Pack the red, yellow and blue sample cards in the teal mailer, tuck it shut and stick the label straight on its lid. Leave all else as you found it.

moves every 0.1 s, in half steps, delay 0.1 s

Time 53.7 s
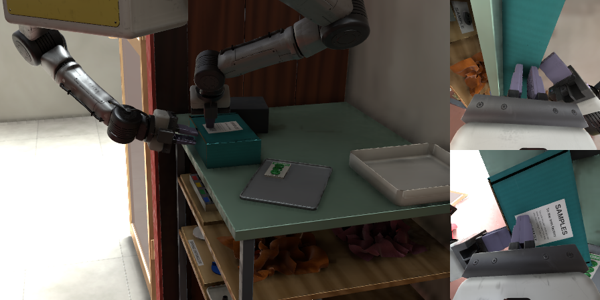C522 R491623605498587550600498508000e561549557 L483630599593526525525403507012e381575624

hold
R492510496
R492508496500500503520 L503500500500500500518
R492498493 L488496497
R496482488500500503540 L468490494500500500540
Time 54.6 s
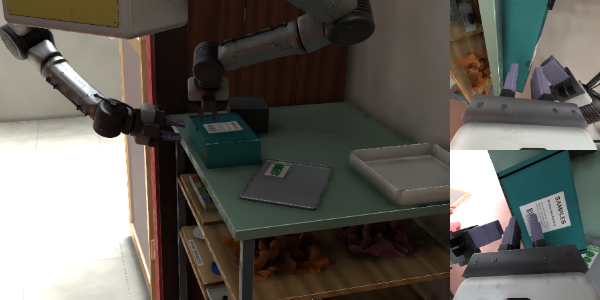C522 R491613599496586550600500508030e568543553 L470622599593526525525403507035e367567627

R532438442 L452448513500500500500
R531444448 L470468507
R523460461 L487484502
R513476478
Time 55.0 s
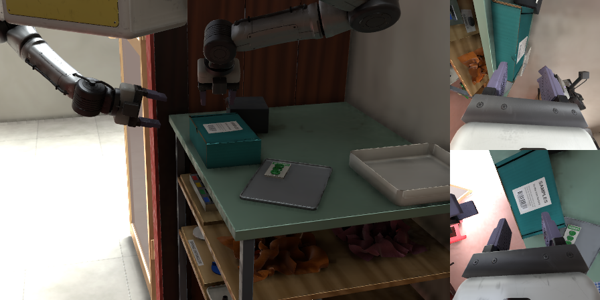C522 R498600587496586550600500508060e576535544 L461613601593526525525403507059e358560629

R506490491
hold
R500500500
hold
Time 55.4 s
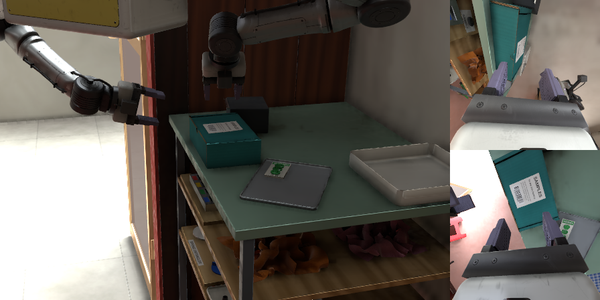C522 R499598585496586550600500508060e577534543 L461612601593526525525403507059e358560629

hold
hold
hold
hold
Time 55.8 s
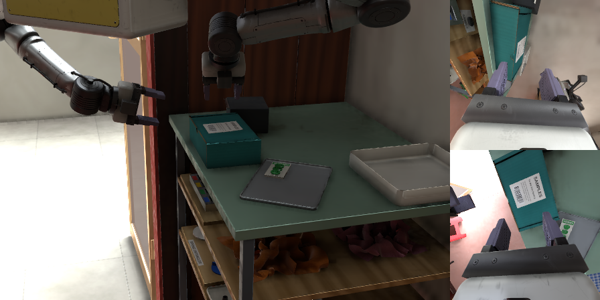C522 R499598585496586550600500508060e577534543 L461612601593526525525403507059e358560629

hold
hold
hold
hold
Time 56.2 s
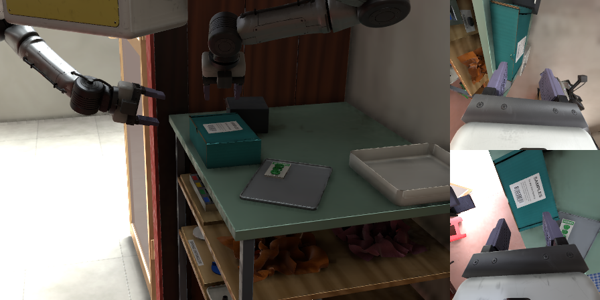C522 R499598585496586550600500508060e577534543 L461612601593526525525403507059e358560629

done
